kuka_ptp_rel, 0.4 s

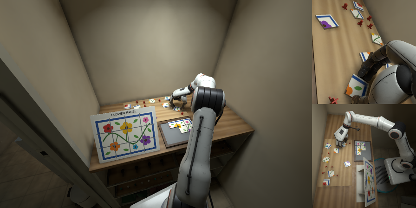R joints 41 41 70 17 81 -121, 643 -333 894, 0 0 -100, 76 65 0, 47, tips 21 32 176, 33 100 178, 9 100 178, -14 57 94, -31 56 84. Torso joints 438. Base. Camera 21 121 1517, 72 -30 -62, -39 -92 0

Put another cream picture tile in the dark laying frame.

PTP_REL {A1 -0.04, A2 0.07, A3 -0.07, A4 0.00, A5 -0.02, A6 0.05}
GRIP(25.6)
SET_thumb({thumb_x -0.2, thumb_y 9.1, thumb_z -0.1})
SET_index({index_x 0.1, index_y -8.8, index_z 0.0})
SET_middle({middle_x 0.0, middle_y -8.0, middle_z -0.4})
